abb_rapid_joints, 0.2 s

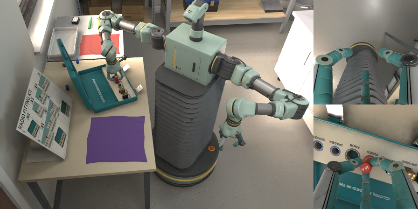R joints 83 91 -91 140 -128 116 144, 225 -405 55, -19 -5 -98, 67 72 -17, 19, tips 0 -16 145, 15 9 145, -16 9 146. L joints 110 77 -95 124 -121 124 -2, 353 386 174, 0 0 -100, 100 -10 0, 64, tips 0 40 147, 34 -20 147, -34 -20 147. Torso joints 295. Base. Camera 1180 569 1259, -56 -39 -73, -59 81 2
T_ROB_R: MoveAbsJ [83.0,91.0,-91.0,139.8,-128.3,115.6,144.3], vmax, fine, tool0;
T_ROB_R: g_MoveTo 19.4;
T_ROB_R: Set_thumb [0.0,-16.5,145.1];
T_ROB_R: Set_index [15.5,9.3,145.0];
T_ROB_R: Set_middle [-16.1,9.5,145.8];
T_ROB_L: MoveAbsJ [110.4,77.2,-94.7,123.6,-121.2,124.3,-1.8], vmax, fine, tool0;
T_ROB_L: g_MoveTo 63.8;
T_ROB_L: Set_thumb [0.0,39.9,146.6];
T_ROB_L: Set_index [34.5,-20.1,146.9];
T_ROB_L: Set_middle [-34.5,-20.1,146.9];
Set_torso [295.2];
Set_base [0.0,0.0,0.0];

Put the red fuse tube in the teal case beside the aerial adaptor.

T_ROB_R: MoveAbsJ [82.1,85.9,-91.6,140.2,-132.7,121.6,147.0], vmax, fine, tool0;
T_ROB_R: g_MoveTo 4.5;
T_ROB_R: Set_thumb [0.0,-7.1,140.5];
T_ROB_R: Set_index [1.7,1.3,137.8];
T_ROB_R: Set_middle [-0.3,2.0,137.8];
T_ROB_L: MoveAbsJ [110.4,77.3,-94.7,123.6,-121.2,124.4,-1.8], vmax, fine, tool0;
T_ROB_L: g_MoveTo 64.4;
T_ROB_L: Set_thumb [0.0,39.8,146.6];
T_ROB_L: Set_index [34.8,-20.4,147.0];
T_ROB_L: Set_middle [-34.7,-20.4,147.0];
Set_base [0.1,0.0,0.0];
